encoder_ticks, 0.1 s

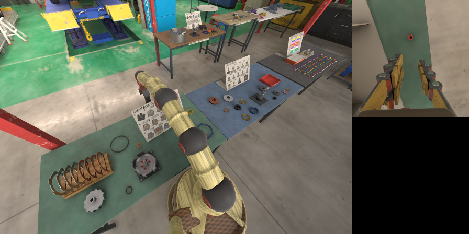R joints -15 60 9 42 0 69 -84, 826 216 137, -1 -1 -100, 99 16 -1, 28. Torso joints 306. Base. Camera 53 175 928, 56 -16 -81, -27 -96 0
1875,2731,2147,2529,2045,2832,1096,28,306,0,0,2048

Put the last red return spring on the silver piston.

1855,2762,2156,2518,2046,2798,1190,28,306,0,0,2048
